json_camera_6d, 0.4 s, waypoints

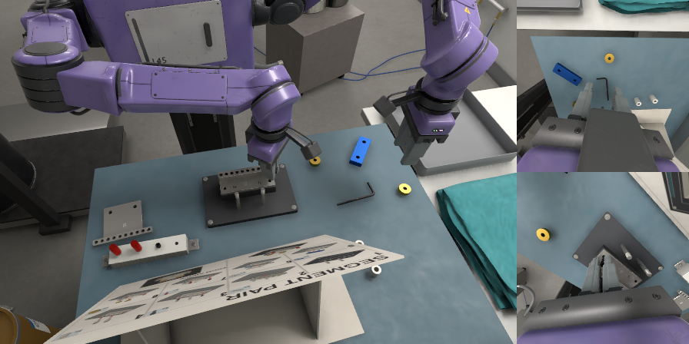R 25 -4 686, 2 58 82, -47 73 -50, 9. L 289 -44 633, 2 58 81, 2 81 -58, 38. Base. Camera 1537, -2 -58 -81
{"right": {"position": [0.025, -0.004, 0.686], "rotation": [0.881, 0.373, -0.290, -0.472, 0.726, -0.500], "gripper": 0.009}, "left": {"position": [0.289, -0.044, 0.633], "rotation": [1.000, -0.026, -0.011, 0.015, 0.814, -0.580], "gripper": 0.038}, "base": [0.000, 0.000, 0.000]}

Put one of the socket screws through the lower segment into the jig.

{"right": {"position": [0.025, -0.001, 0.689], "rotation": [0.881, 0.373, -0.289, -0.472, 0.726, -0.501], "gripper": 0.000}, "left": {"position": [0.290, -0.044, 0.634], "rotation": [1.000, -0.026, -0.010, 0.015, 0.814, -0.580], "gripper": 0.038}, "base": [0.000, 0.000, 0.000]}
